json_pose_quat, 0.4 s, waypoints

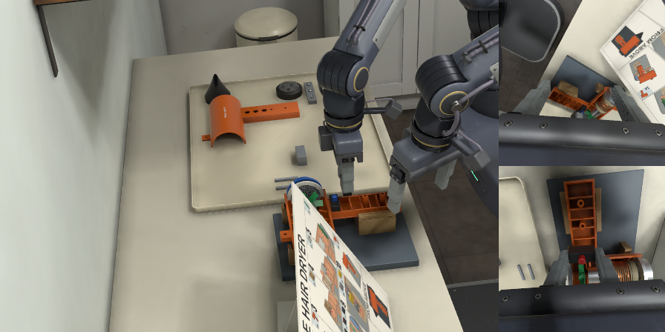R 434 99 886, 0 -1 -100, 0 100 -1, 37. L 344 278 977, 10 -18 -98, 88 47 0, 90. Base. Camera 617 1322 1810, -1 -81 -58, -99 7 -9
{"right": {"position": [0.434, 0.099, 0.886], "rotation": [0.001, 0.000, -1.000, 0.003], "gripper": 0.037}, "left": {"position": [0.344, 0.278, 0.977], "rotation": [0.088, 0.510, 0.854, -0.054], "gripper": 0.090}, "base": [0.000, 0.000, 0.000]}

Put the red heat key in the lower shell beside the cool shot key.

{"right": {"position": [0.436, 0.102, 0.862], "rotation": [0.000, 0.000, -1.000, 0.001], "gripper": 0.032}}
